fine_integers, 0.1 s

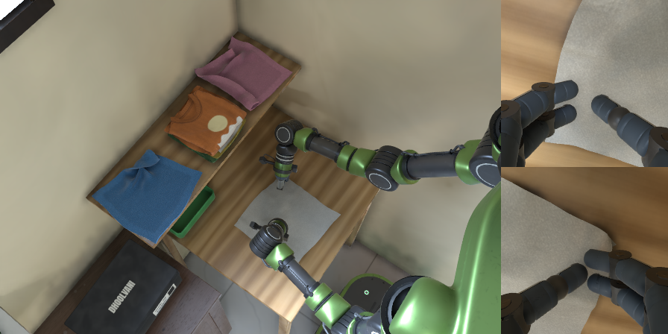R 603 -141 842, 0 0 -100, 35 -94 0, 0, tips 0 -6 141, 12 8 144, -12 9 143. L 491 68 852, 1 0 -100, 17 -99 0, 11, tips 0 15 146, 12 -14 146, -12 -14 146. Base. Camera 204 497 2493, 29 -34 -90, -81 -58 -4
60306,-14125,84187,-30875,-5649,-49,0,0,-619,14093,1152,830,14369,-1152,900,14344,49104,6786,85221,-31300,-2659,-103,1128,0,1463,14554,1152,-1395,14645,-1151,-1353,14634,0,0,0

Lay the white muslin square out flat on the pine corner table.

60009,-14156,83889,-30467,-7522,-30,1539,0,-1701,14512,1152,1563,14668,-1151,1542,14634,46763,7186,85256,-31385,-1703,46,1187,0,1563,14487,1152,-1397,14718,-1152,-1451,14620,5,-2,0
